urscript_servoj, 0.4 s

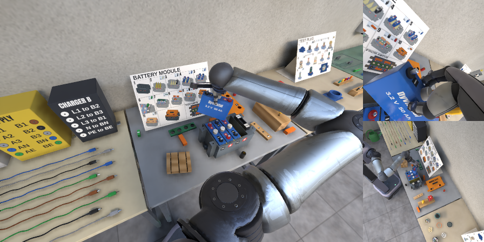R joints 65 120 122 123 -115 -84 76, 304 -513 252, -3 -9 -100, 37 -93 7, 30, tips 12 16 105, 20 59 105, 5 59 105, -8 36 47. Torso joints 822. Base. Head -48 49. Camera 102 -63 642, 44 -49 -75, -75 -66 0
servoj([1.1322, 2.0952, 2.1231, 2.1414, -2.0122, -1.4618, 1.3182])
rq_move(160)
set_thumb([0.012, 0.016, 0.105])
set_index([0.020, 0.059, 0.105])
set_middle([0.005, 0.059, 0.105])
set_ring([-0.008, 0.036, 0.047])
set_torso([0.822])
set_base([0.000, 0.000, 0.0000])
set_head([-0.8445, 0.8466])

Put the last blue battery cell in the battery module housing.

servoj([1.0875, 2.1252, 2.1029, 1.9222, -1.9331, -1.7542, 1.5800])
rq_move(207)
set_thumb([0.016, 0.051, 0.090])
set_index([0.018, 0.041, 0.099])
set_middle([0.004, 0.043, 0.099])
set_head([-0.8421, 0.8453])
